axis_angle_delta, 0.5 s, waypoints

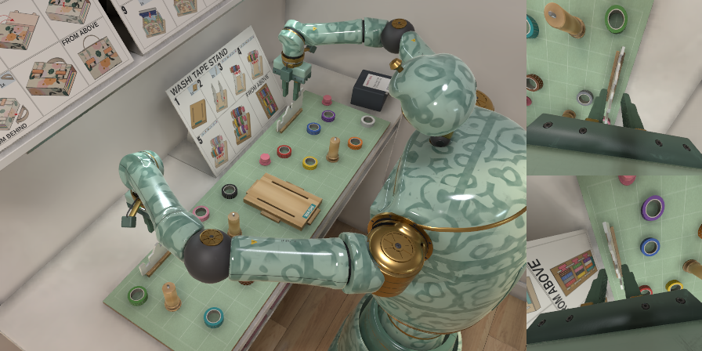R 609 -334 122, 0 0 -100, -100 1 0, 26. L 614 306 121, -1 0 -100, 100 0 -1, 26. Base. Camera 36 753 1048, 36 -58 -73, -85 -53 0

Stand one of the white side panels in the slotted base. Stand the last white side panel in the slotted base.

right position: -0.3 0.1 -7.4; rotation: -0.81 -0.59 0.03 0.5
left position: -0.1 0.1 -7.3; rotation: -0.38 -0.93 0.00 1.1
base: 0.0 0.0 0.0
